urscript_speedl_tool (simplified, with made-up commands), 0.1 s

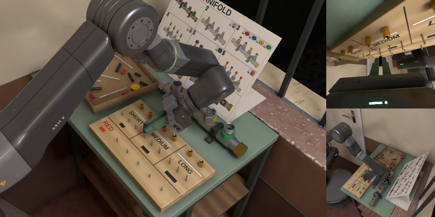R 12 781 685, -76 64 -13, 16 0 -99, 9. Base. Camera 855, 5 72 70, 100 -7 0

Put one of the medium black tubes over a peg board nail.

speedl(in_tool([0.041, -0.002, 0.027, 0.00, 0.00, 0.00]), a=5)
rq_move(254)
set_base([0.000, 0.000, 0.00])
